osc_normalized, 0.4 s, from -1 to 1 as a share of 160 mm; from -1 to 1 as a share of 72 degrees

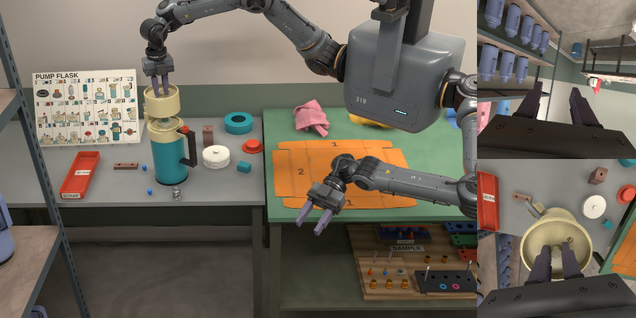R 430 -638 1094, 0 0 -100, -87 49 0, 22. L 537 20 924, 92 0 -39, 0 100 0, 49. Base. Camera 1463 543 1876, -63 -52 -57, -62 78 -3

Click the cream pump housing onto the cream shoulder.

[0.004, 0.002, -0.036, 0.000, 0.000, 0.007, 0.65, 0.000, 0.000, 0.000, 0.000, 0.000, 0.000, -0.05, 0.000, 0.000, 0.000]
